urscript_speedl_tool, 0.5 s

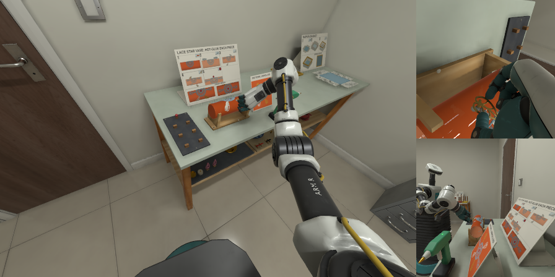R 190 389 603, -42 60 68, -60 38 -71, 11, tips 17 28 106, 18 64 108, 6 43 69, -10 41 61, -21 40 55. Base. Camera 502, 5 74 67, 100 -6 0

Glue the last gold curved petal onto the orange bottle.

speedl(in_tool([0.000, 0.002, 0.019, 0.02, 0.29, -0.08]), a=5)
rq_move(231)
set_thumb([0.000, 0.000, 0.000])
set_index([0.000, 0.000, 0.000])
set_middle([0.000, 0.000, 0.000])
set_ring([0.000, 0.000, 0.000])
set_little([0.000, 0.000, 0.000])
set_base([0.000, 0.000, 0.000])
